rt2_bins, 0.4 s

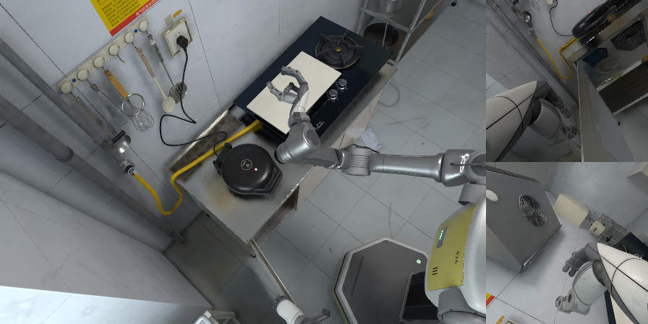R 743 -280 1132, 93 -36 6, -36 -93 -3, 50, tips 13 17 134, 26 84 135, 7 84 135, -11 43 71. L 494 301 513, 20 -6 -98, -94 26 -21, 9, tips 16 -33 134, 17 -68 135, 7 -47 81, -11 -44 72. Base. Camera 484 342 1953, 26 -35 -90, -91 -41 -11

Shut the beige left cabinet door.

0 128 128 128 128 128 128 133 128 128 128 128 128 128 128 128 128 128 128 128 102 76 122 126 121 119 234 128 128 128 128 128 128 128 128 128 128 128 128 128 128 128
